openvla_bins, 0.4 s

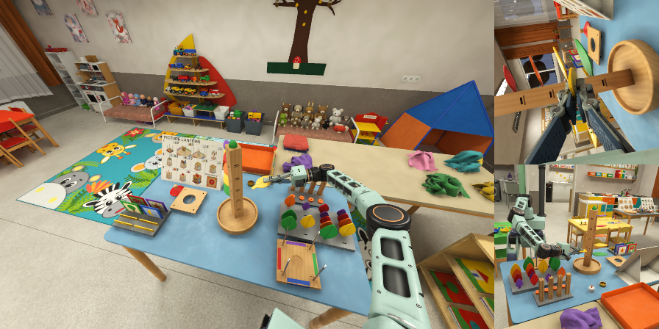R 100 82 815, -98 15 15, 22 66 72, 3. Base. Camera 795, 0 -77 -64

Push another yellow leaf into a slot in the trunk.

125 126 129 125 128 132 0 128 128 128
